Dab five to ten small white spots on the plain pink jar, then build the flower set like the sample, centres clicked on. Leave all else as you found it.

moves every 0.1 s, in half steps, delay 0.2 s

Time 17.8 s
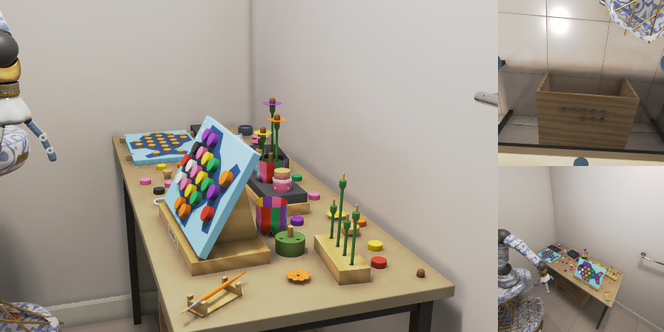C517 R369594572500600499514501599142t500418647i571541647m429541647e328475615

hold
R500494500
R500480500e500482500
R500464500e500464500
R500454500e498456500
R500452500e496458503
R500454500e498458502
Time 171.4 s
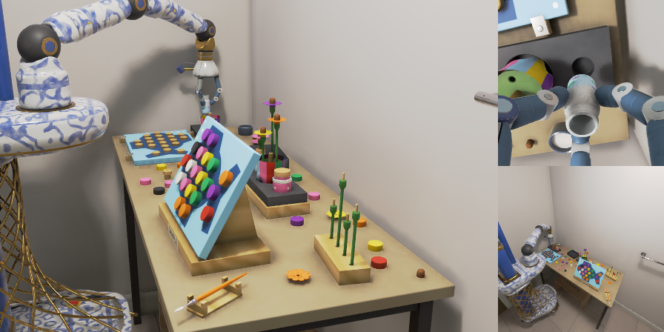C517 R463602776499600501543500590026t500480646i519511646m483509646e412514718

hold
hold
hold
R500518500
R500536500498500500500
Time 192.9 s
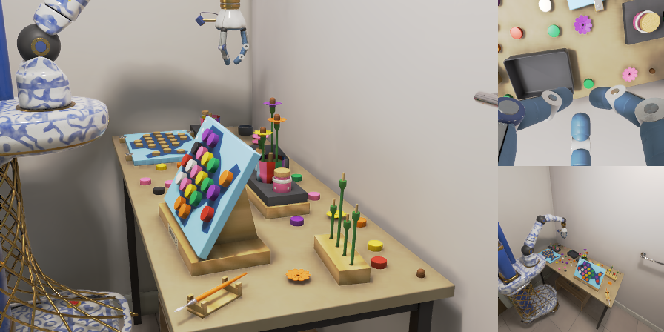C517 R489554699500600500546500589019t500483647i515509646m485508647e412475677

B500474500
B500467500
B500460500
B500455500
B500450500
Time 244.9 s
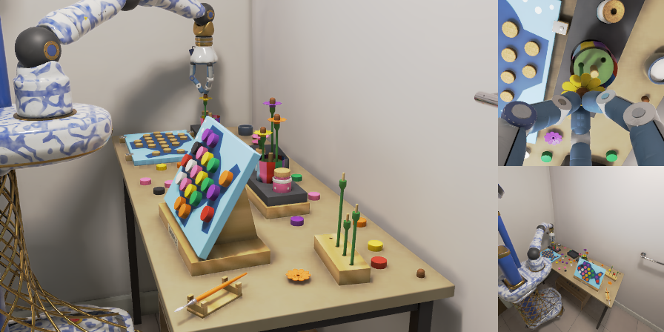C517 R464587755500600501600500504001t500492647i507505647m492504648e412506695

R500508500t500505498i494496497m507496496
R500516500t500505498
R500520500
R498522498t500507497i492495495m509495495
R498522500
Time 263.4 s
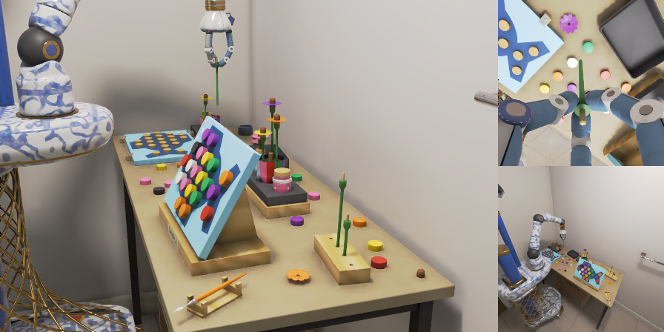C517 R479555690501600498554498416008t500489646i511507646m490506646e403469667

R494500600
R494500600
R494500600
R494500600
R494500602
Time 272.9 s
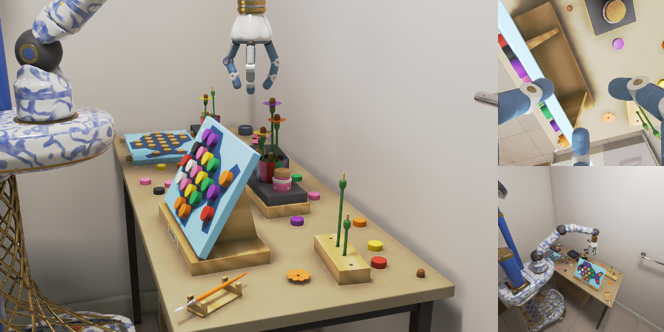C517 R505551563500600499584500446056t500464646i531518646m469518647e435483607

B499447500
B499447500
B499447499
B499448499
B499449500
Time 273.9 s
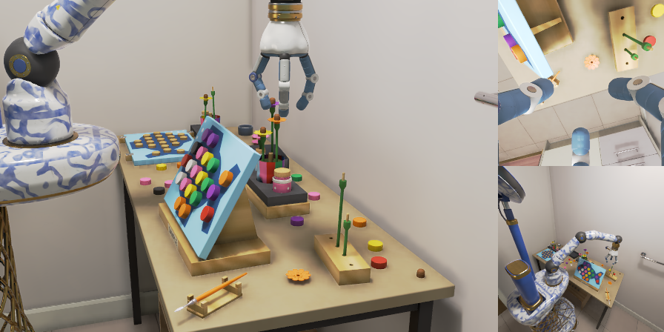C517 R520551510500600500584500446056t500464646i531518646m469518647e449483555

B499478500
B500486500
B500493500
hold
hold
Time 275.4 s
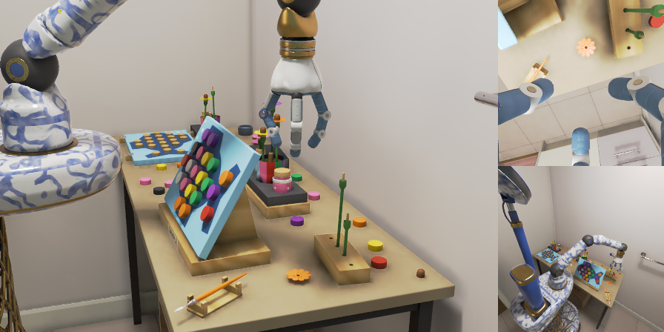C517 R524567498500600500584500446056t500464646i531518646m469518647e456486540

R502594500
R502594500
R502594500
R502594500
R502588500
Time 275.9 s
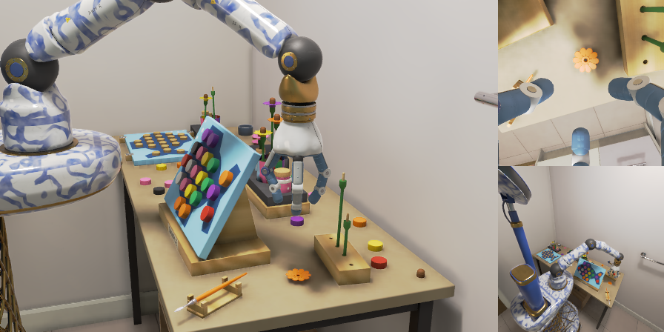C517 R525594498500600500584500446056t500464646i531518646m469518647e462495539

R502570500
R502546500
R500524500
hold
R498500500
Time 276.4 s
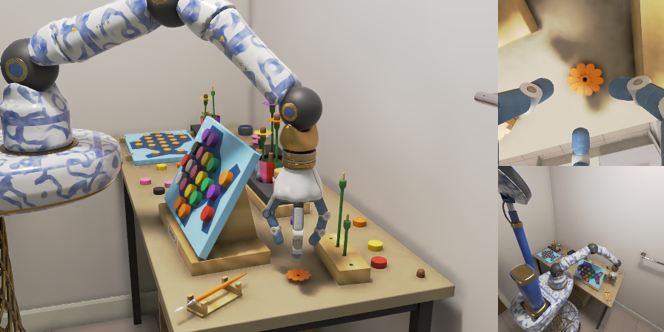C517 R525613498500600500584500446056t500464646i531518646m469518647e468507536

hold
R500502500
R502518498
R504534497
R506542497
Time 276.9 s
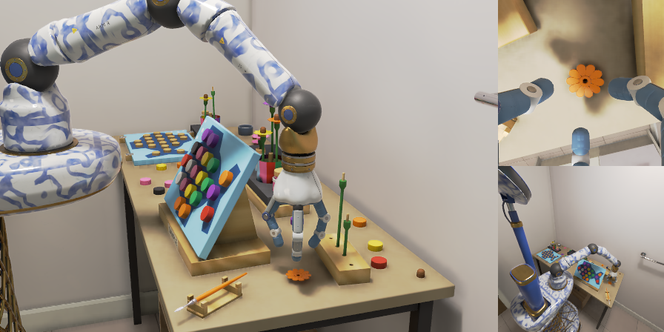C517 R525614498500600500584500446056t500464646i531518646m469518647e468507536

R504544497
R502540498
R502530500
R500518500
hold
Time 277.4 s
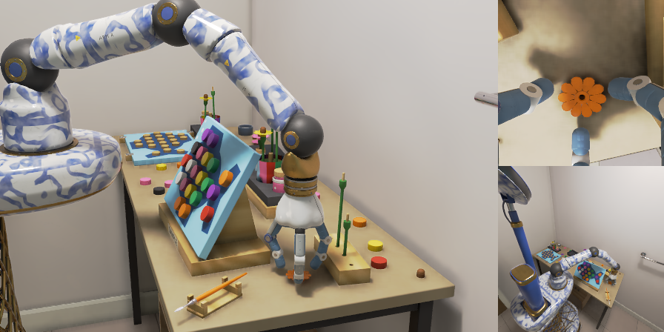C517 R526625497500600500584500446056t500464646i531518646m469518647e470515534

hold
hold
R500502500t500505500i496498500m505497500
R500504500t500511500i491495500m510495500
Rt500511500i490495500m510495500
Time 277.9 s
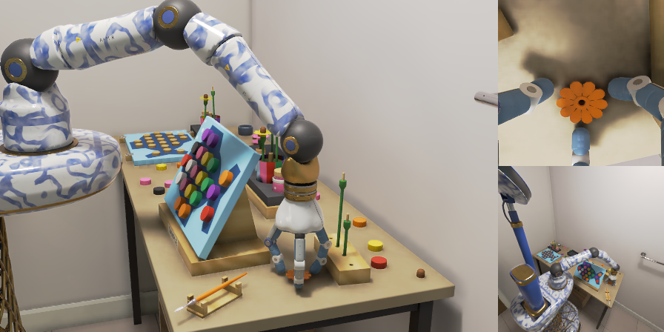C517 R526627497500600500584500446056t500464646i531518646m469518647e471516534

R498502500t500502499i497498499m504498499
R498504500t500500499i498498499
R500508500m502499498
Rm501499499
hold
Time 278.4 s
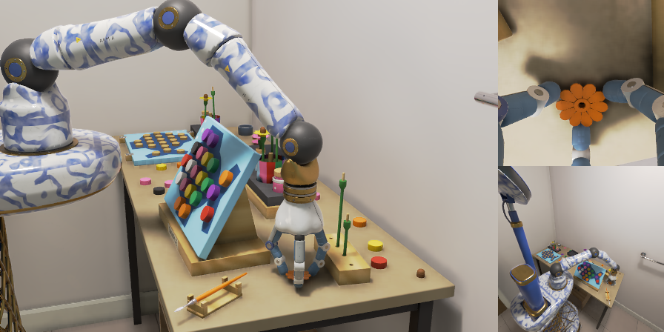C517 R526627497500600500584500446043t500471646i527515646m475514646e471517534

hold
R498480500
R498450500
R500418502e488450516
R500400502500498500500e482442519
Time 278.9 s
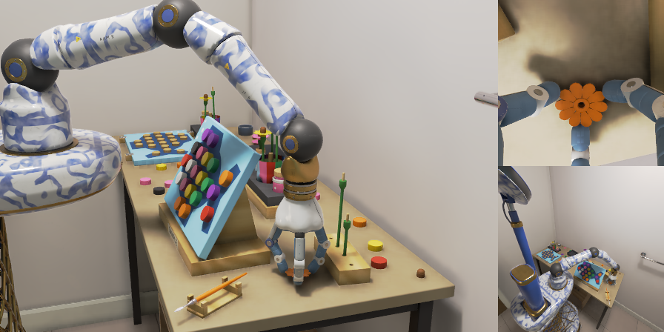C517 R526624497500600500584500446043t500470646i527515646m475514646e470516534

R501390504
R499390504
R499390508500498502500m501500500
R499392510500496502500
R498392514502496502500
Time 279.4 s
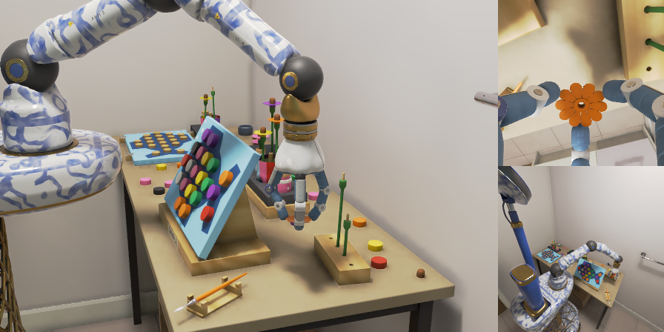C517 R526593498501600500585499447043t500470646i527515646m475514646e463497539

R497392519502496502500m502500500
R496394527500494502500
R495400537500490500500
R492414556500484500500
R486436575502480502500
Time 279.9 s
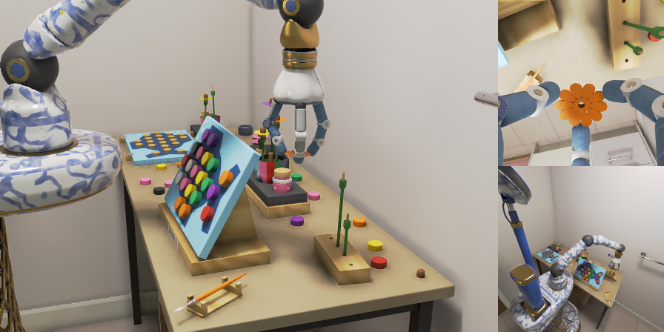C517 R525567504500600500587500451044t500470646i527515646m475514646e457486542

R487464593502476502500
R484488603502474502500
R483500609502472502500
R480500608502472502500
R481500610502472500500
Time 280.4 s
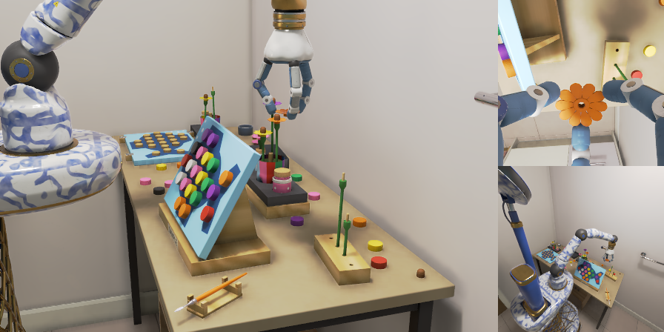C517 R521555527500600501596500471044t500470646i527515646m475514646e447475552

R482500607502472500500m501499500e475484540
R483500609502472502500e479488539
R483500609502472502500
R482500605502472500500
R482500601502472500500
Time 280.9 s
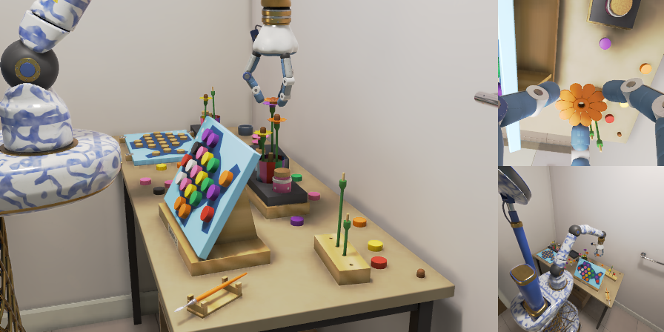C517 R516555561499600502600501500044t500470646i527515646m475514647e439469564

R485498585502478500500
R490500560502486500500i497498499
R496500531502492500500
hold
hold
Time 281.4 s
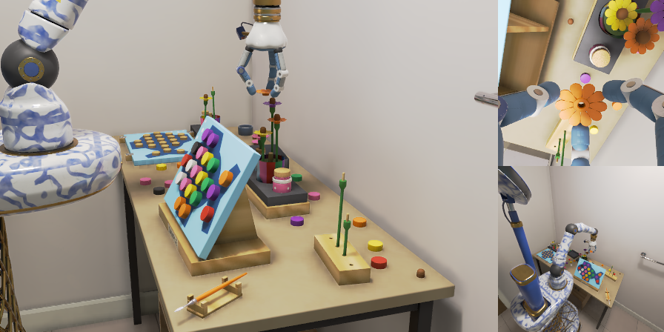C517 R513555580499600503598500518043t500470646i527515646m475514647e436469569

hold
hold
B500503500
B500509500
B500517500
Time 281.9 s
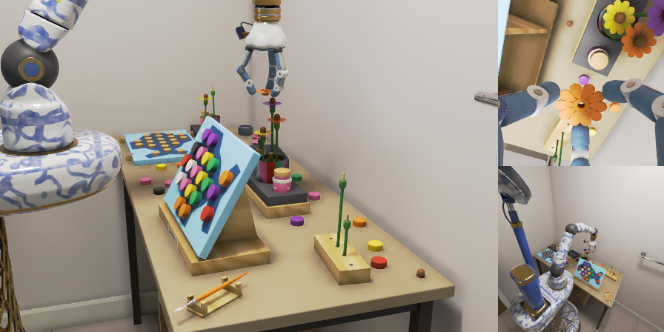C517 R513555580499600503598500518043t500470646i526515646m474514647e436469570

B500523500
B501529500
B501534500
B501539500
B501544500
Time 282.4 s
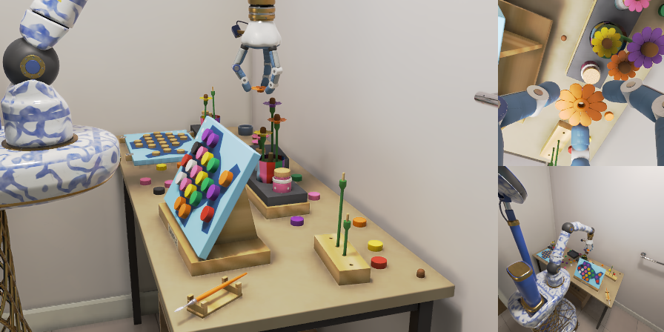C517 R510555591499600504598500518043t500470646i526515646m474514647e433469579

B501547500
B500550500
B500553500
R498498500 B501554500
B501555500
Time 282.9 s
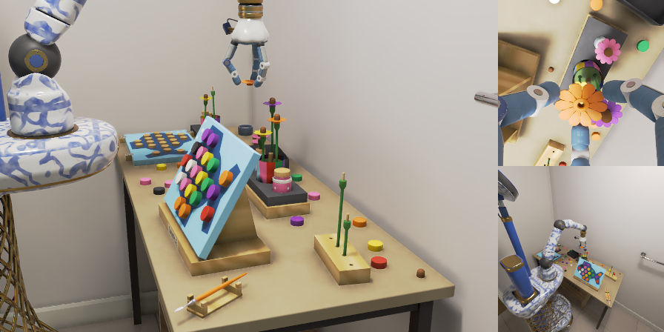C517 R502555618499600503598500518043t500470646i526515646m474514647e425469608

B501553500
B501552500
B501549500
B501548500
B501543500
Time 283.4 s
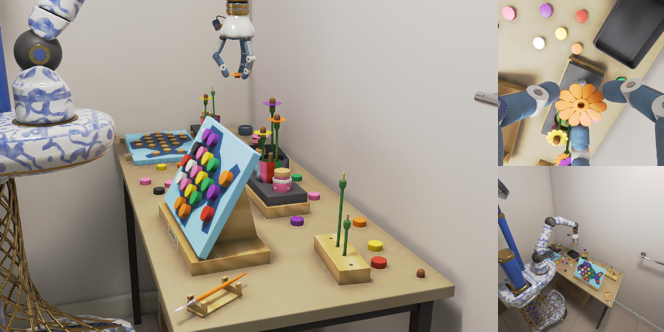C517 R494555647499600503598500518043t500470646i526515646m474514647e417469636

B501539500
B500534500
Rm502500499 B500529500
B500522500
B501516500
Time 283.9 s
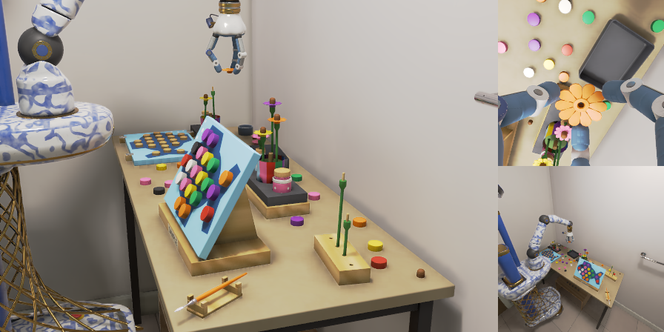C517 R488555667499600503598500518043t500470646i526515646m475514647e412469655

B501509500
hold
hold
R495500521
R491500552
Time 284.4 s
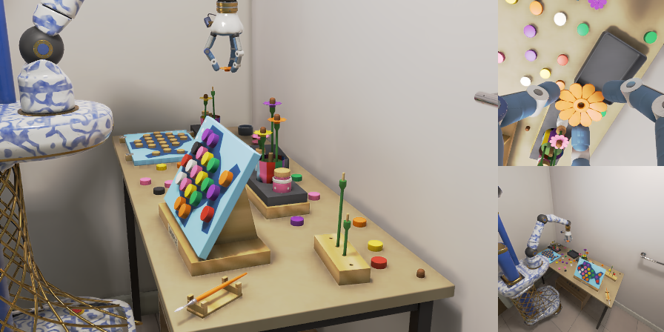C517 R488555671499600503598500518043t500470646i526515646m475514646e411469660

R486500577
R482498591
R482498601m501500500
R482500601
R482500601
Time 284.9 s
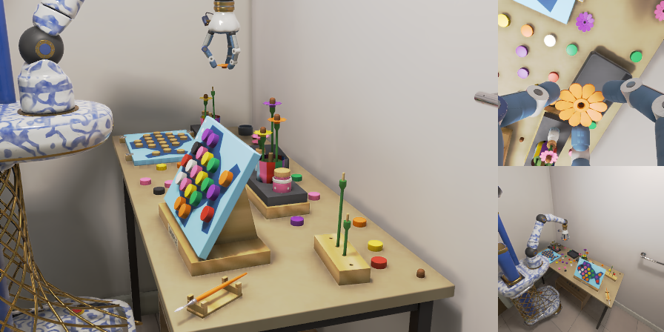C517 R484555692499600503598500518043t500470646i526515646m475514646e409470667

R480500602m501499500
R480500602
R482500601
R481500599
R481500599
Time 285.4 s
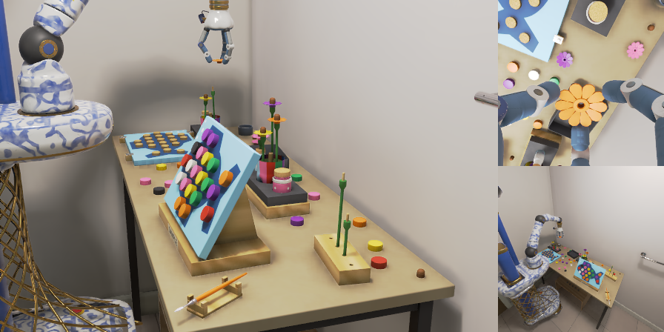C517 R479555717499600503598500518044t500470646i526515646m474514647e410474676

R481504599
R481512599
R484530591
R488548576
R492554547
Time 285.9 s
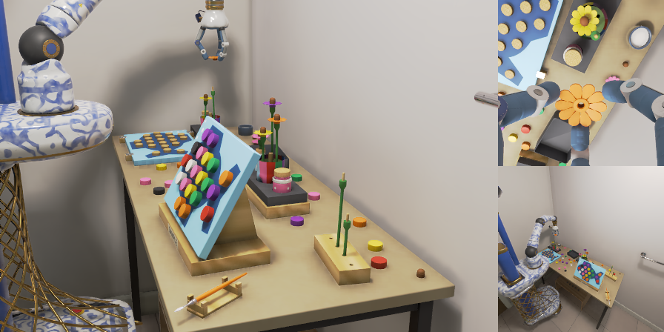C517 R474557744499600503598500518043t500470646i526515646m474514647e412484689

R497546519
R498524502
R498508500
R500500500500500500500m502500499
hold
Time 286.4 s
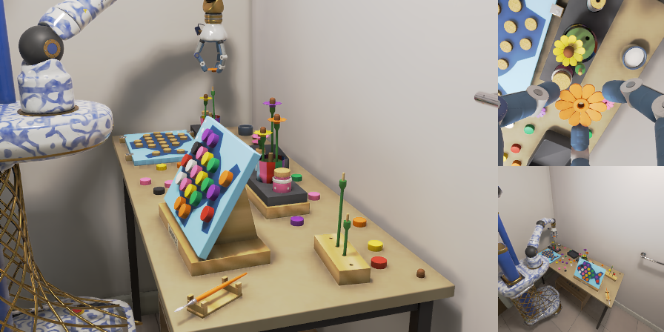C517 R473568753499600504598500518043t500470646i526515646m474514647e414493696

hold
R496520503
R493542505
R493546505
R496538503
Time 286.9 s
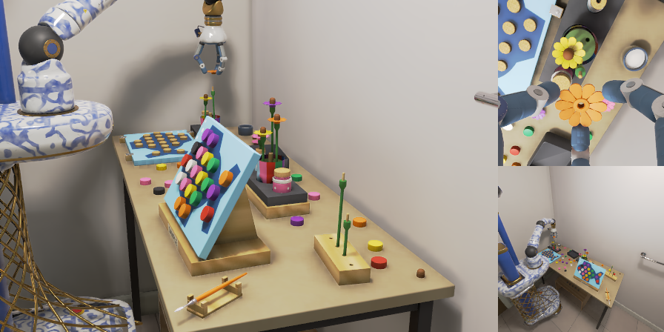C517 R472571753499600504598500518043t500470646i526515646m475514646e414494697

R498530500
R498522500
R498518500
R500518500
R500518500
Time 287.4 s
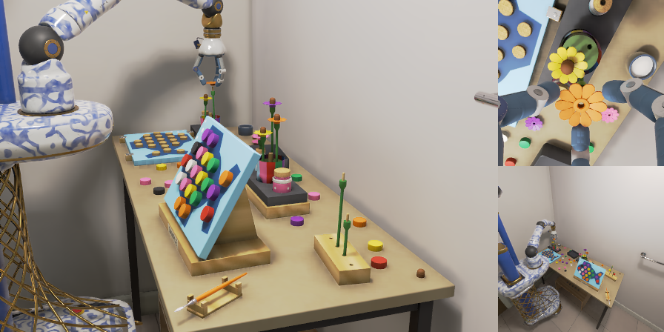C517 R471580754499600504598500518043t500470646i526515646m475514646e414496699

R500518500
hold
R500504500
hold
hold
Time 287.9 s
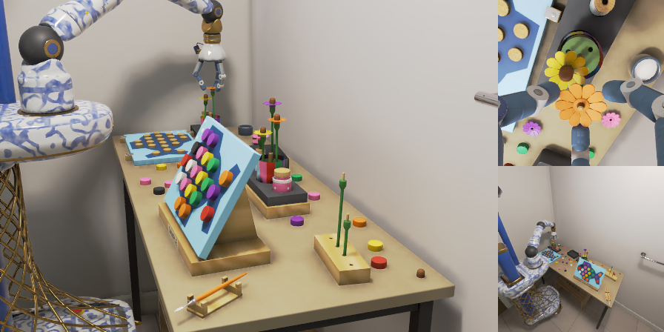C517 R471584754499600504598500518043t500470646i526515646m475514646e415498699

Ri498499499m501500500
Rt500501500i499500500
Rt500499500i501500500m499500500
Rt500498500i501501500m499501500
Rt500497500i502501500m498501500
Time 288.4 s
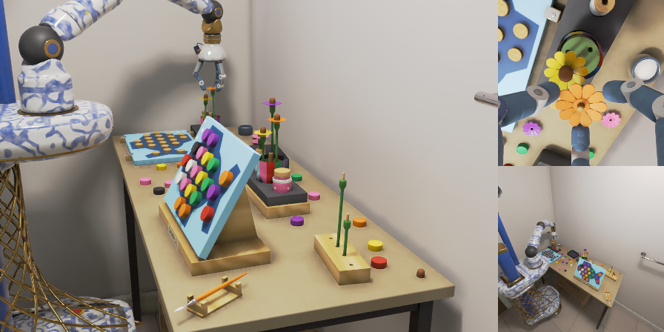C517 R471584754499600504598500518044t500470646i527515646m474514646e415498699

Rt500497500i502501500m497502500
Rt500495500i504502500m495503500
Ri503502500
hold
Rm499501500
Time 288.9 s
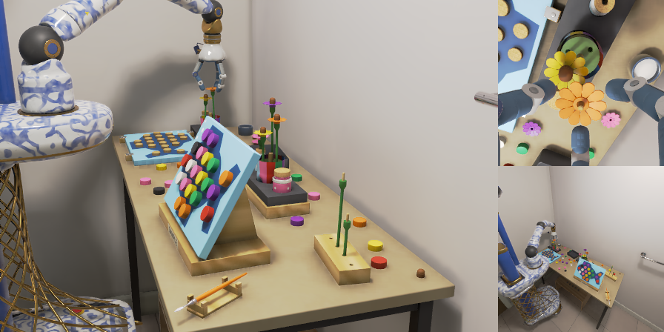C517 R471584754499600504598500518054t500465646i530517646m470517646e415498699

hold
hold
R502478498
R503454494t500502500i498499500m502499500
R513440474t500508500i493496500m507496500
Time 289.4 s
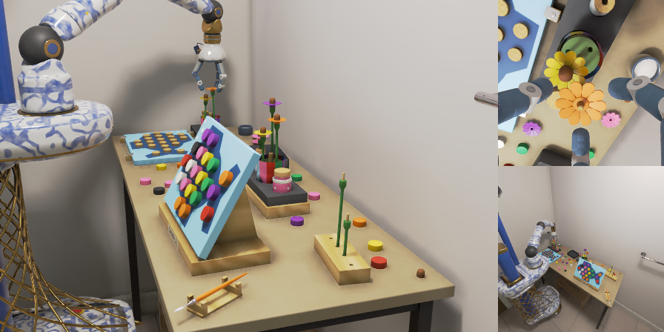C517 R471584754499600504598500518056t500464646i531518646m469518646e415498699

R526438452500500498500t500512500i490495500m510495500
R535444435t500512500i490495500m510495500
R540454422498500498500t500501500i498499500m502499500
R541464420497500496500t500502499i496498499m504498499
R541468420497500496500t500503500i497498500m503498500
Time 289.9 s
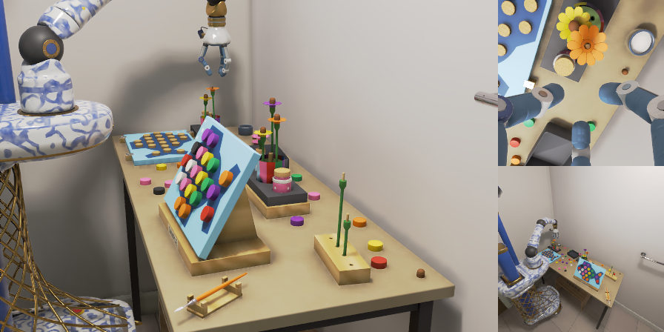C517 R478568743501600504598499518034t500476646i522513646m478513646e414489692

R543466417497500496500t500504499i497498499m503498499
R545466417e506484469
R543468417498502498500t500501501i499499501m501499501
R543468419497502496500t500501500i498499500m502499500
R543468419497500496500t500500501i500500501m500500501
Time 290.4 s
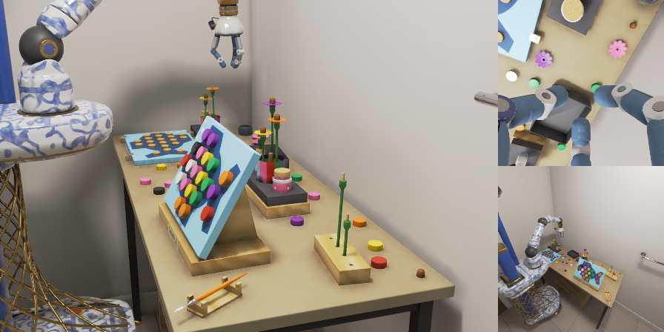C517 R489559720504600502598496518028t500478646i519511646m481511645e416482682

R540470424497500496500t500502499i497499499m502499499
R532476441t500502499i497498499m503498499
R523482459498500498500t500501499i498499499m502499499
R511492478t500499501i501500501m499500501
R503498494t500499501i502501501m498501501
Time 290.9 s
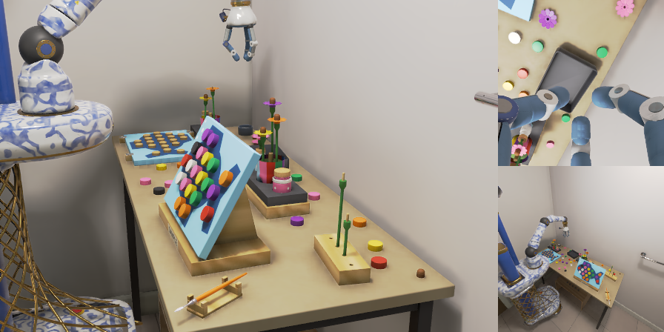C517 R500551701506600501598494517023t500480646i516510646m483510646e419480674

hold
hold
hold
hold
R498500502
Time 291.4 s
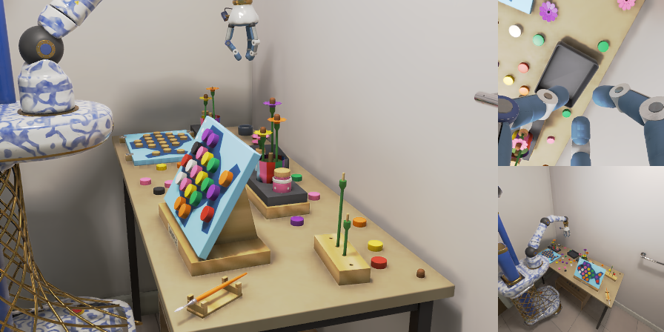C517 R501551699507600500598494517026t500479646i518510646m482510646e420480673

hold
hold
hold
B500499500
B500495500
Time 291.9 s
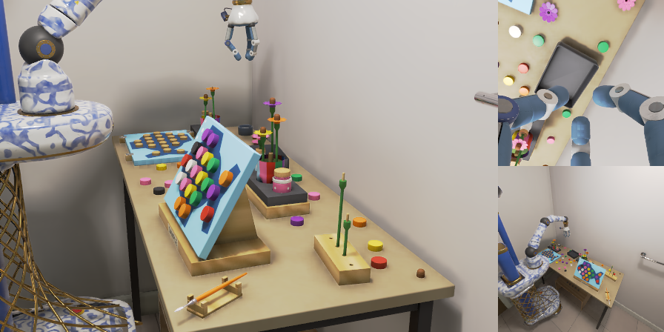C517 R500551699507600500598494517026t500479646i518510646m482510646e420480673

B501489500
B501482500
B501476501
B501471501
B502466500
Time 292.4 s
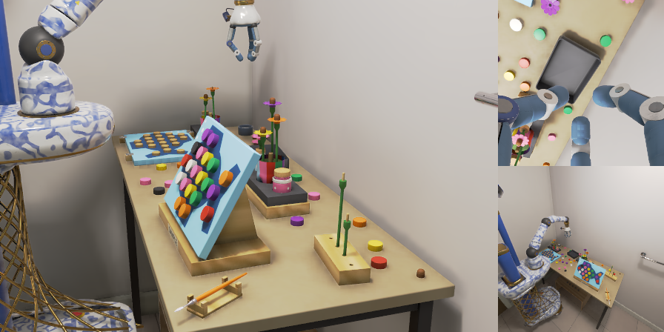C517 R503551692507600500598494518026t500479646i518510646m482510646e422480666

B502461500
B503455501
B503452501
B503447501
B503444501
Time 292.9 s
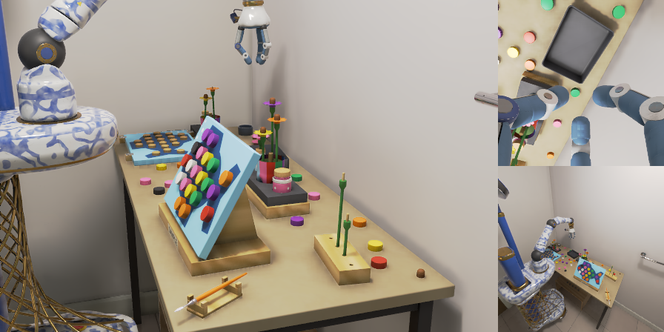C517 R509551674507600500598493518026t500479646i518510646m482510646e428480650

B503441501
B503439501
B503437501
B503436501
B504435501
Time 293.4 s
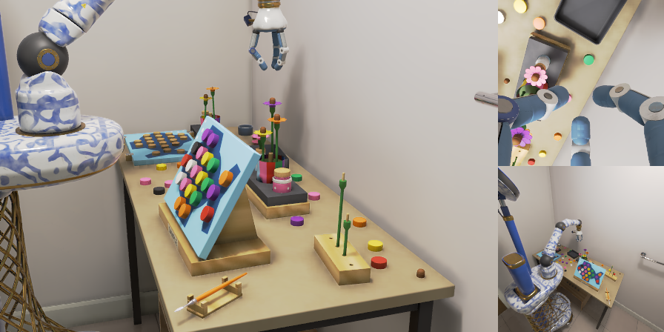C517 R520551644507600500598494518026t500479646i518510646m482510646e438480621

B504435501
B503436501
B503435501
B503437501
B503439501
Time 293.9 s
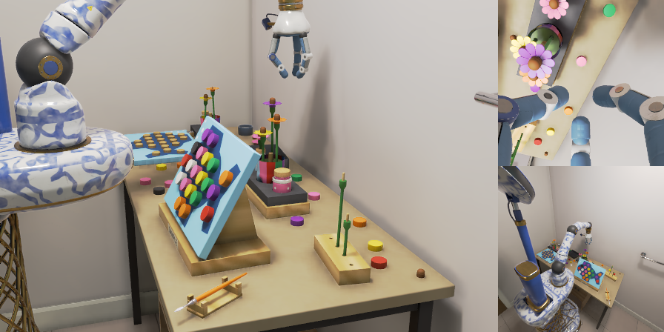C517 R533551608507600500598494518026t500479646i518510646m482510646e453480581

B503443501
B503446501
B503449500
B503452500
B502457501
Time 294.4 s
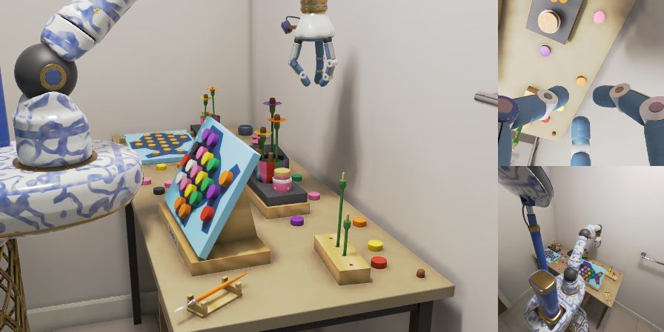C517 R544551580507600500598494519026t500479646i518510646m482510646e464480552

B502462501
B502468500
B502473500
B501479501
B501485501
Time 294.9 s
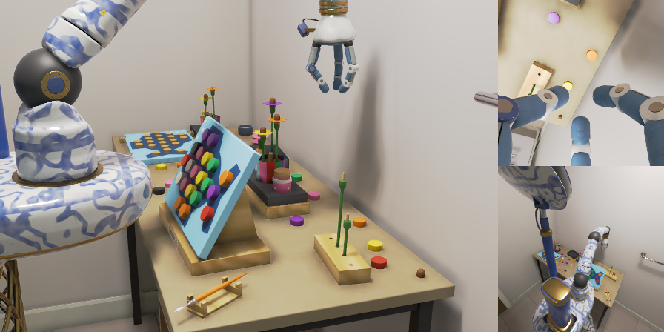C517 R550551563507600500598494519026t500479646i518510646m482510646e470480537

B500491500
hold
hold
hold
hold
